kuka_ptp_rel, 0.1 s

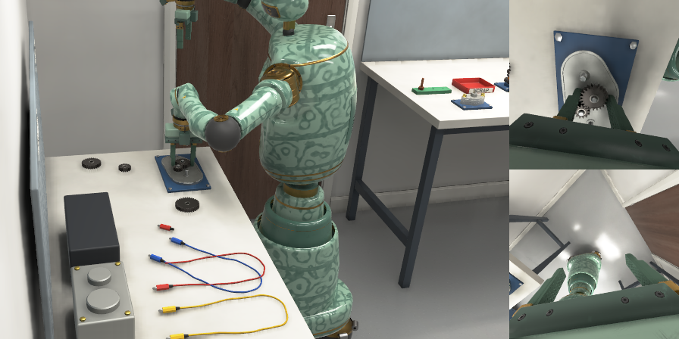R joints 127 46 -94 97 156 -128 98, 493 -242 248, 0 0 -100, 0 -100 0, 110. L joints 83 74 -81 136 114 -107 24, 360 292 31, 1 0 -100, -95 -31 -1, 47. Torso joints 265. Base. Camera -62 2043 948, 10 -88 -46, -99 -15 7

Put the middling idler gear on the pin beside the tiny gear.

R: PTP_REL {A1 0.04, A2 0.04, A3 0.00, A4 0.07, A5 0.02, A6 0.00, A7 0.03}
L: PTP_REL {A1 0.01, A2 0.02, A3 0.01, A4 0.06, A5 0.01, A6 -0.02, A7 0.04}
L: GRIP(37.1)
